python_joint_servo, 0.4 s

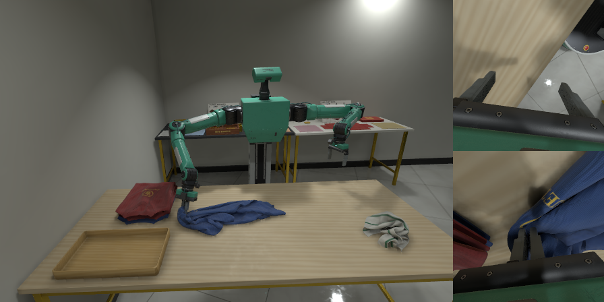R joints 79 62 -107 83 -115 51 -125, 654 -525 35, 33 -18 -93, 35 94 -6, 7. L joints 83 91 -92 133 84 -83 -27, 369 417 185, 0 -1 -100, -94 -35 0, 110. Torso joints 680. Base. Camera 1772 -289 797, -94 1 -35, 2 100 -3
right.servo_j([1.386, 1.087, -1.867, 1.457, -2.001, 0.888, -2.188])
right.gripper.move(0.007)
left.servo_j([1.456, 1.597, -1.607, 2.328, 1.470, -1.453, -0.473])
left.gripper.move(0.110)
torso.move(0.680)
base.move(0.000, 0.000, 0.000)

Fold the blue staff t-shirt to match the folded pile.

right.servo_j([1.384, 1.086, -1.867, 1.454, -2.000, 0.887, -2.189])
right.gripper.move(0.043)
